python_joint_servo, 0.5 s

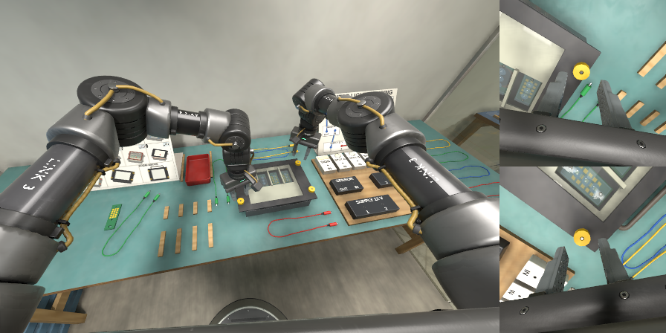R joints 90 6 -124 30 -71 29 149, 691 -252 985, 0 0 -100, 50 87 0, 40. L joints 96 0 -112 89 -68 6 -154, 499 13 984, -1 0 -100, -45 89 0, 40. Torso joints 842. Base. Camera 130 -4 1536, 67 -3 -74, -5 -100 0
right.servo_j([1.572, 0.098, -2.163, 0.520, -1.247, 0.510, 2.602])
right.gripper.move(0.040)
left.servo_j([1.668, -0.006, -1.954, 1.545, -1.186, 0.111, -2.694])
left.gripper.move(0.040)
torso.move(0.842)
base.move(0.000, 0.000, 0.000)

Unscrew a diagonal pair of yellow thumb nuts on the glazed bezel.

right.servo_j([1.482, 0.045, -2.269, 0.399, -1.158, 0.597, 2.611])
left.servo_j([1.590, -0.027, -2.004, 1.476, -1.137, 0.064, -2.735])
